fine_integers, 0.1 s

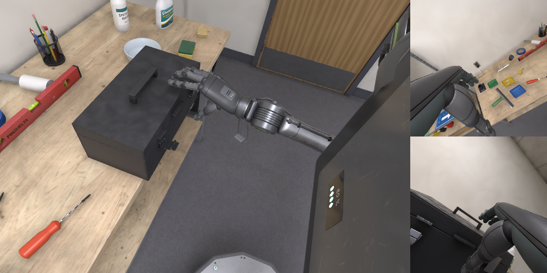R 464 -386 1064, 77 -10 -63, 62 -7 78, 114, tips 18 -13 147, 25 124 148, 5 125 149, -15 125 145, -33 123 122. L 443 407 1530, 0 0 -100, -100 0 0, 114, tips 18 13 147, 25 -124 148, 5 -124 149, -15 -125 145, -33 -123 122. Camera 269 130 1610, 14 -59 -79, -93 -35 10
46446,-38553,106354,17677,15676,7380,11420,1795,-1330,14676,2507,12416,14840,474,12471,14911,-1490,12517,14470,-3342,12301,12236,44260,40732,153012,22211,-22195,-29,11420,1790,1259,14701,2510,-12407,14843,476,-12448,14911,-1493,-12511,14472,-3343,-12295,12239

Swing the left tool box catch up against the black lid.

46186,-35040,105298,17102,16500,7883,11420,1774,-1263,14699,2510,12407,14843,469,12464,14914,-1494,12507,14473,-3344,12294,12240,44251,40703,153022,22220,-22209,-21,11420,1789,1258,14702,2510,-12407,14843,476,-12447,14911,-1493,-12511,14472,-3344,-12295,12239
